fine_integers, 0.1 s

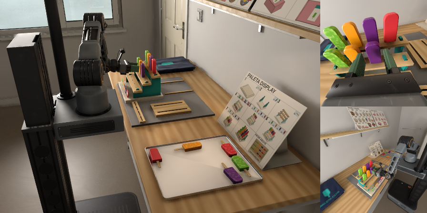R 337 461 189, 98 1 -17, 1 -100 0, 48. Base. Camera 67 -1210 775, 21 87 -45, 97 -25 -1
33673,46146,18868,-24042,-112,-20185,4830,0,0,0

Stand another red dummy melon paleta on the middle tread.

32752,45811,21554,-24073,-95,-20188,4830,1,5,2
